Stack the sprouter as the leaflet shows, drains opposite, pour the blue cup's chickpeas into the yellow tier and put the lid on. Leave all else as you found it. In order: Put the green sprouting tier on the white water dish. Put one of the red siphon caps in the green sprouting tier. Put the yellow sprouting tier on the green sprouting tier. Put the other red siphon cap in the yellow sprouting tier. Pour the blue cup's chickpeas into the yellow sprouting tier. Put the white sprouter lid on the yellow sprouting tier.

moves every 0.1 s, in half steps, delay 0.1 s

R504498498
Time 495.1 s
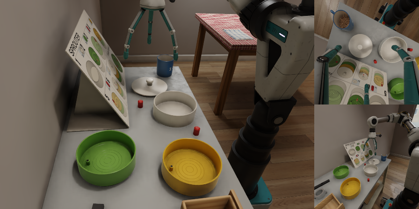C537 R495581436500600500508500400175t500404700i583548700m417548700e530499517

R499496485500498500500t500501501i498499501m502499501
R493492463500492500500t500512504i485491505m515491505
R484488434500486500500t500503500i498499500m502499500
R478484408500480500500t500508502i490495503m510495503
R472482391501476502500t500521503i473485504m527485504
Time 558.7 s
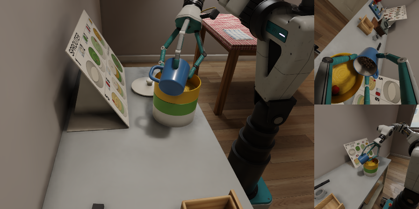C537 R516577392479564426408462493070t500460699i535520700m462523699e530525534

R509508514467500509500
R508508512469500509500
R508504512469500509500
R510504511471500509500
R510504511471500509500
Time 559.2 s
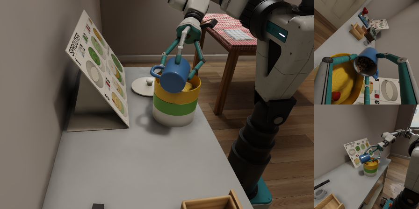C537 R516578395476541412411455504070t500460699i535520700m462523699e541539546

R509504509473500509500
R508504507475500508500
R509504505475500508500
R508502503475500508500
R508502503475500508500
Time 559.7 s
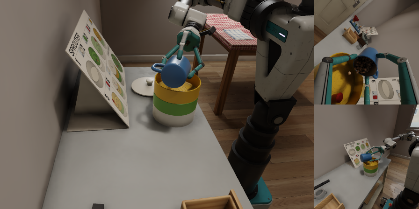C537 R517578398474520406414451514070t500460699i535520700m462523699e551549553

R508502503477500507500
R508502503477500507500
R508500503474500506500
R508500503475500508500
R506500504475500508500
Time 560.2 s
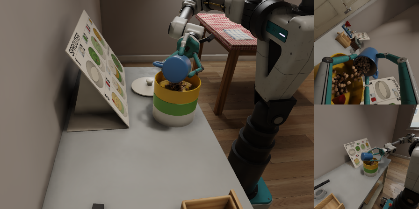C537 R518577400473503404416450522070t500460699i535520700m462523699e555556554

R506500504475500508500
R506498504478500506500
R505498502480500505500
R504498500
hold
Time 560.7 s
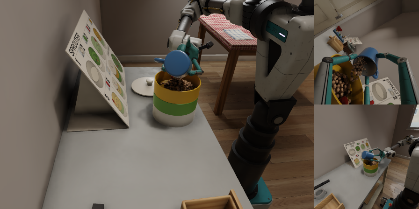C537 R518576402473482405419451532070t500460699i535520700m462523699e554561553

hold
hold
hold
hold
hold
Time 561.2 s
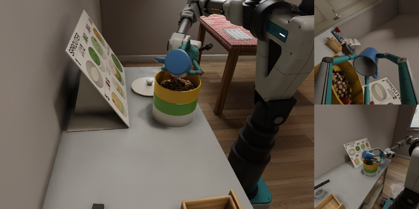C537 R519576402474480406419452533070t500460699i535520700m462523699e553562553

hold
hold
hold
hold
hold
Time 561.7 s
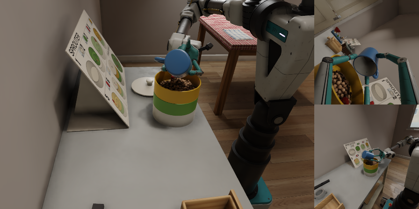C537 R519576402474480406419452533070t500460699i535520700m462523699e553562553

hold
R503496496503500501500
R503494492511500499500
R501492488522500494500
R499490480535500490500
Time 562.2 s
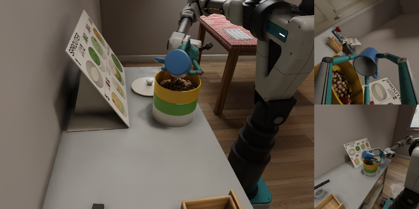C537 R518576402474482405419451532070t500460699i535520700m462523699e554561553

R497486475547500486500
R495486471555500485500
R495484471557502486500e457418476
R496484469557500486500e441416464
R500482467559500485500
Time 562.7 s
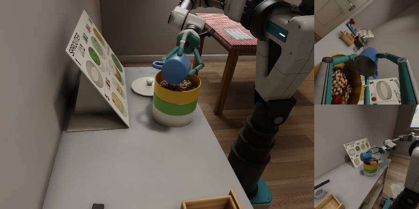C537 R517576398474514404414451516070t500460699i535520700m462523699e550548552

R500480467559500485500
R500476467559500485500
R496462469557500486500
R495444471553500485500
R498412477539500490500e471406425
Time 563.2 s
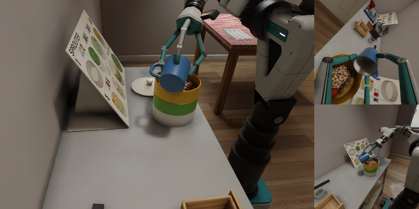C537 R516575393479561424408461494070t500460699i535520700m462523699e531526536

R501386488525502492500e496426455
R503376512514506489500e517450489
R501390539508512480500e530472512
R496434569509522469500
R493482590512532461500
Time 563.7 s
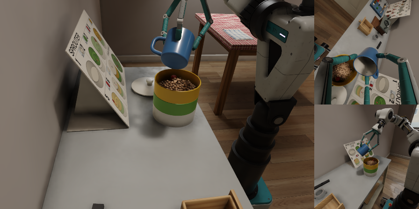C537 R515553394484578440404473489070t500460699i535520700m462523699e530509525

R493524601517538456500
R493548605520540455500e532534549
R493560605523540456500e533532544
R492564604525540459500e532532542
R494564603526542461500e530532539
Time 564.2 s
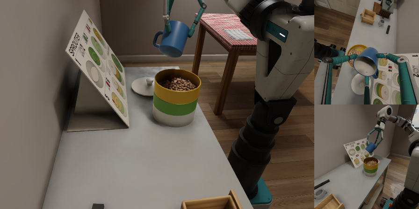C537 R514558417497588453401505515070t500460699i535520700m462523699e537514535

R493566605526544463500i470484491m531480492e529536537
R493566605529544464500e526530530
R493568605530544465500
R492566604533544466500
R493566605533544468500
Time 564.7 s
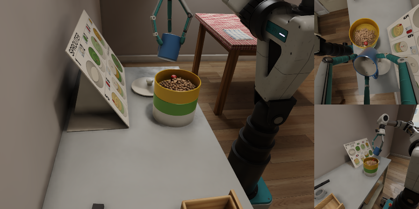C537 R513574443512595470417526550070t500461699i535520700m462523699e543521543

R493566605535544472500e518524518
R492568604536544474500e517520516
R493570601537544475500
R494576594536542478500
R497582572530532483500
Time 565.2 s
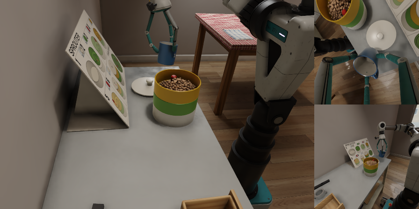C537 R512590468527596488446525581070t500460699i535520700m462523699e546527547

R499582547520520490500
R500568522512508497500
R502548508e498510501
R502532499
R503524496
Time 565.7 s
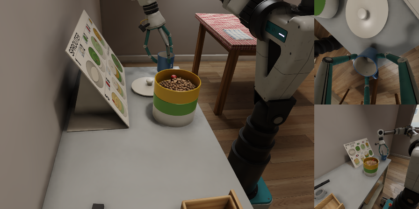C537 R511607480534594498462516591070t500460699i535520700m462523699e546532548

hold
R501506497
hold
hold
R502496499
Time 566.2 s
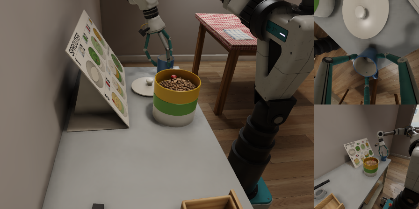C537 R511610479533594498461516591070t500461699i535520699m462523699e545532548

hold
hold
Ri471483492
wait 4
Rt500517497i479488495m523486495
Rt500505499i494496499m507496499
Rt500499500i501500500m499500500
Rt500499500i501501500m499500500
Rt500499500i501501500m499501500
Rt500498500i501501500m498501500
Rt500493500i506503500m495503500
Rt500490501i508505500m492504500
Rm495502500
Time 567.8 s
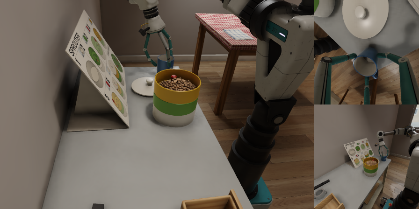C537 R511610479533594498461516591079t500455699i539522700m458525700e545532548

Rm499499500
R504494498
R503478496
R501456497
R501428497
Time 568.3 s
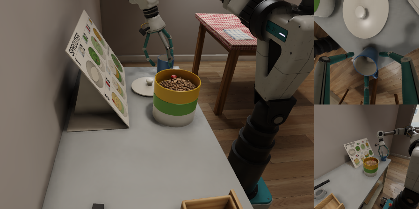C537 R511609479533594498461516591092t500448700i545526700m454526700e546532548

R500412491501500502500
R490422465501500511500e489466483
R478448435502500517500e474460473
R465480410501500526500e458462460
R462502398501500530500e453464454
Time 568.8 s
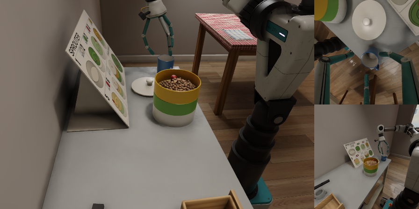C537 R509594475528596498460513591092t500448700i545526700m454526700e544526545

R461520397501500530500
R463530400501500530500
R467548414500500527500
R476558432500500522500
R486556458
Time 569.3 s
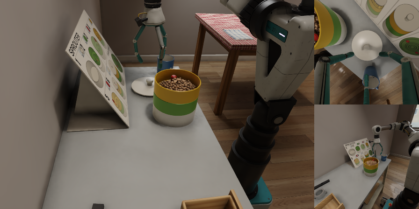C537 R499599453506600500459502591092t500448700i545526700m454526700e531519533

R495544480499500507500
R499526494
hold
R504502498
hold
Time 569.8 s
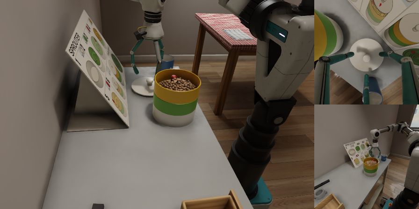C537 R496609448500600500459500591092t500448700i545526700m454526700e527521529

hold
hold
R500520496t500503500i497498500m503499500e496504497
R499540494t500509500i492496500m508496500
R499552494t500512500i490494500m510494500
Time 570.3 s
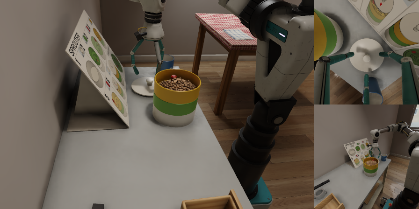C537 R496610448500600500459500591091t500448700i545526700m455526700e527521529

R503550496t500512500i490494500m510494500
R504532498t500512500i490494500m510494500
R504514498t500510500i490494500m510494500
Rt500506499i492496499m508496499
Rt500502500i499499500m501499500
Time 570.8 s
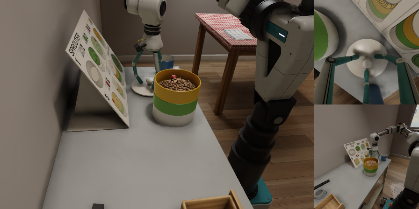C537 R496619447500600500459500591053t500468700i529517700m471517700e525524528

Rt500503499i497498499m503498499
Rt500509498i490494497m510494497
Rt500504500i496498500m504498500
Rt500506501i495497501m505497501
Rt500509501i493496502m507496502
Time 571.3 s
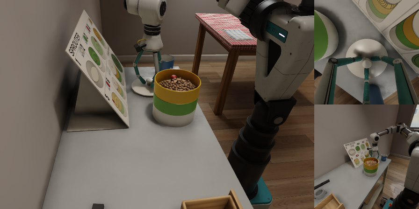C537 R496619447500600500459500591035t500476699i520512698m479512698e525524528

Rt500511501i491495501m509495501
Rt500506500i495497500m505497500
Rt500505498i492495497m508496497
Rt500511495i484491493m515491493
R501494497t500516493i479488490m520488490
R503476496m520489491
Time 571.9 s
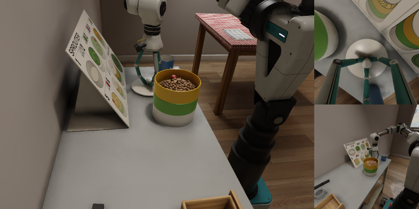C537 R496619447500600500459500591018t500485699i514508700m486508699e525524528

R503452496i479489491
R502420499i479488491m521488491
R502396499e524462508
R502380499t500515495i477487490m523487490e526458507
R503374496e526452503
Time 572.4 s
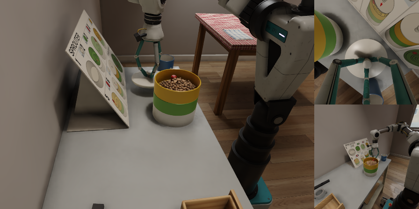C537 R496607447500600500459500591016t500487698i513507699m487508699e527520529

R506376495
R511378486
R527394465504500498500
R544412439e492450455
R560446418505500496500e480450436
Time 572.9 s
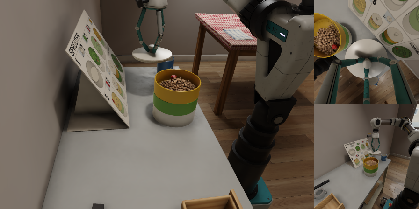C537 R498581445500600500459500591016t500487698i513507699m487508699e531509527

R570474406506500495500e474454428
R574498400506500495500e468462420
R574510400505500496500e468468416
R571516403505500496500e468474416
R566518412e473478417
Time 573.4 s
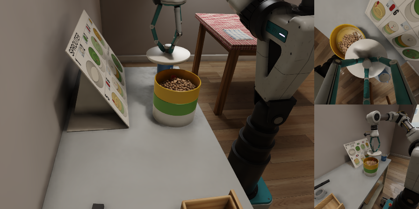C537 R512575425503600504459497591016t500487698i513507699m487508699e525498509

R552520433503500496500
R535518457
R518514478
R509506491i477488489
R506502495
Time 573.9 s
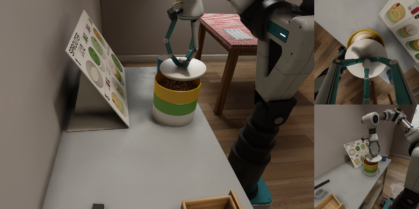C537 R522579412505600507459496591016t500487698i513507699m487508699e520495495

hold
hold
hold
hold
R503498496504500503500
R503500496506500504500
